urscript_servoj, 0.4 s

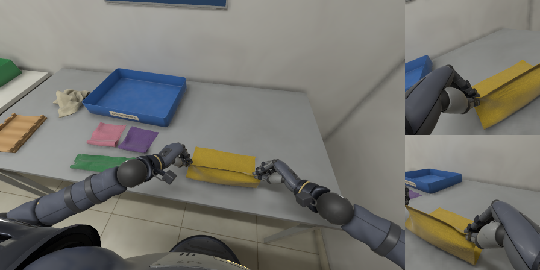R joints 6 67 -47 128 10 -16 83, 399 -134 102, 10 66 -75, 95 16 26, 0, tips 13 41 125, 22 48 125, 4 51 126, -13 47 122, -28 49 109. L joints 1 51 -37 135 10 -47 62, 404 115 103, 18 -42 -89, -95 15 -26, 0, tips 14 -40 125, 21 -49 125, 3 -48 126, -13 -47 122, -28 -49 110. Torso joints 788. Base. Head 10 52. Camera 124 13 642, 60 11 -79, 17 -98 0
servoj([0.1079, 1.1666, -0.8205, 2.2277, 0.1669, -0.2806, 1.4456]) # right
rq_move(255) # right
set_thumb([0.013, 0.041, 0.125]) # right
set_index([0.022, 0.048, 0.125]) # right
set_middle([0.004, 0.051, 0.126]) # right
set_ring([-0.013, 0.047, 0.122]) # right
set_little([-0.028, 0.049, 0.109]) # right
servoj([0.0112, 0.8880, -0.6477, 2.3633, 0.1800, -0.8290, 1.0736]) # left
rq_move(255) # left
set_thumb([0.014, -0.040, 0.125]) # left
set_index([0.021, -0.049, 0.125]) # left
set_middle([0.003, -0.048, 0.126]) # left
set_ring([-0.013, -0.047, 0.122]) # left
set_little([-0.028, -0.049, 0.110]) # left
set_torso([0.788])
set_base([0.000, 0.000, 0.0000])
set_head([0.1753, 0.9092])

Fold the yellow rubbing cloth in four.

servoj([0.5559, 1.1742, -1.1618, 2.1541, 0.6266, -0.3997, 1.2382]) # right
set_thumb([0.017, 0.062, 0.117]) # right
set_index([0.020, 0.040, 0.121]) # right
set_middle([0.004, 0.044, 0.123]) # right
servoj([0.2580, 0.8528, -0.7222, 2.2520, 0.4934, -0.9914, 0.9747]) # left
set_thumb([0.017, -0.061, 0.117]) # left
set_index([0.020, -0.039, 0.121]) # left
set_middle([0.004, -0.041, 0.123]) # left
set_little([-0.028, -0.050, 0.110]) # left
set_base([0.000, 0.000, -0.0002])
set_head([0.1768, 0.9088])
